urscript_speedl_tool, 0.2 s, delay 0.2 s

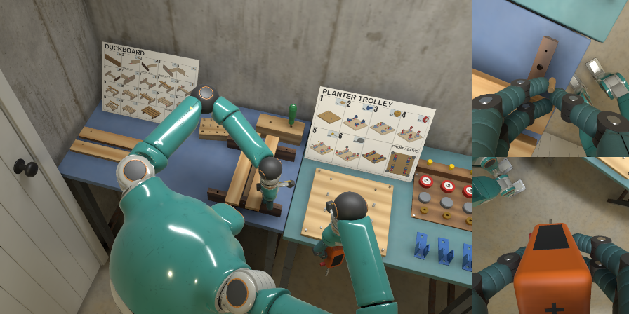R 245 1090 486, 2 100 1, 96 -3 27, 35, tips 0 -25 144, 12 27 146, -12 28 146. L 104 1368 797, 3 100 8, 7 8 -99, 0, tips 0 8 145, 12 -10 147, -12 -5 145. Base. Camera 1483, -1 81 59, 100 1 0

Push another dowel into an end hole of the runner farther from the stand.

speedl(in_tool([0.000, 0.000, 0.000, 0.00, 0.00, 0.00]), a=5) # right
rq_move(214) # right
set_thumb([0.000, 0.000, 0.000]) # right
set_index([0.000, 0.000, 0.000]) # right
set_middle([0.000, 0.000, 0.000]) # right
speedl(in_tool([0.000, 0.000, 0.000, 0.00, 0.00, 0.00]), a=5) # left
rq_move(255) # left
set_thumb([0.000, 0.000, 0.000]) # left
set_index([0.000, 0.000, 0.000]) # left
set_middle([0.000, 0.000, 0.000]) # left
set_base([0.000, 0.000, 0.00])
